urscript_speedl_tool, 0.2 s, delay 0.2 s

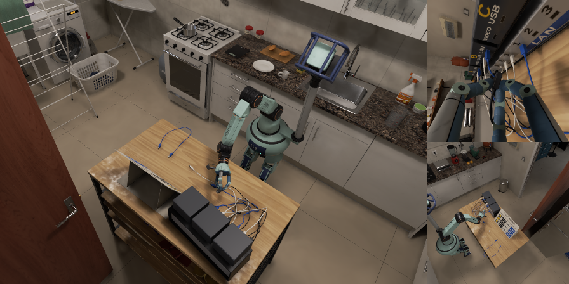R 135 1420 995, -5 32 -94, 28 91 30, 4, tips 0 -16 146, 7 4 146, -2 6 142. Base. Camera 1574, 4 72 69, 100 -6 0

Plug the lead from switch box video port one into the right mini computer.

speedl(in_tool([0.065, -0.022, 0.075, 0.49, -0.36, -0.23]), a=5)
rq_move(227)
set_thumb([0.000, 0.000, 0.000])
set_index([0.000, 0.000, 0.000])
set_middle([0.000, 0.000, 0.000])
set_base([0.000, 0.000, 0.00])
